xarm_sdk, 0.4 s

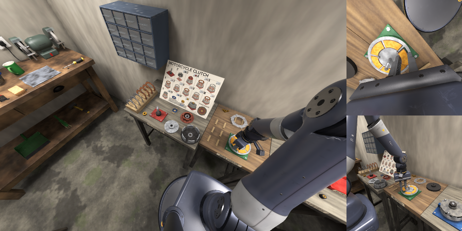R 411 7 54, -1 0 -100, -89 46 1, 20. Base. Camera 2 192 715, 49 31 -81, 53 -85 0
arm.set_servo_cartesian([411.1, 7.0, 54.4, 179.5, 0.0, -117.1])
arm.set_gripper_position(158)
base.move(0.0, 0.0, 0.0)

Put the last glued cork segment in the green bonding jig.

arm.set_servo_cartesian([411.1, 7.8, 48.7, 179.5, 0.1, -117.2])
arm.set_gripper_position(126)
base.move(-0.1, -0.2, 0.0)
